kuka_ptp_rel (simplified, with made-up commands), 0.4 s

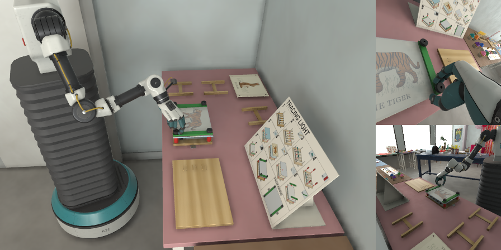R joints 3 28 102 -6 -89 66, 414 -463 82, 0 -1 -100, 43 -90 1, 29, tips 17 27 124, 23 67 125, 7 75 128, -10 40 66, -22 39 60. Torso joints 446. Base. Camera 50 -1410 906, 32 71 -62, 91 -40 1

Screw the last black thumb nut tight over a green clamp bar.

PTP_REL {A1 1.20, A2 1.17, A3 -2.11, A4 1.47, A5 1.75, A6 -1.28}
GRIP(24.9)
SET_thumb({thumb_x -0.4, thumb_y -1.2, thumb_z -0.3})
SET_index({index_x -0.3, index_y -1.9, index_z -0.2})
SET_middle({middle_x 0.2, middle_y -0.9, middle_z -0.4})
SET_base({forward -0.4, left -0.2, turn_left -0.03})
